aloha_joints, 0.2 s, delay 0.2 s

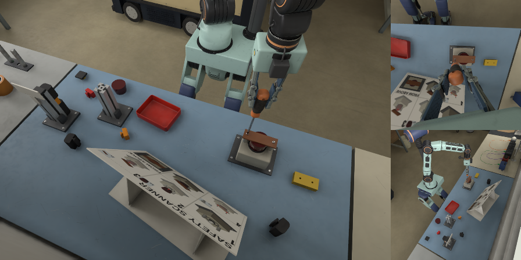R joints -33 10 1 98 0 72 17, 395 248 1094, 1 1 -100, -30 95 0, 32. Torso joints 324. Base. Camera 828 237 1573, -49 -20 -84, -37 93 0
[-0.576, 0.173, 0.024, 1.706, -0.003, 1.256, 0.291, 0.23, 0.324, 0.000, 0.000, 0.000]

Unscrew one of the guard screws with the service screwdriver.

[-0.499, 0.170, 0.113, 1.717, -0.026, 1.253, -0.566, 0.00, 0.323, 0.000, 0.000, 0.000]
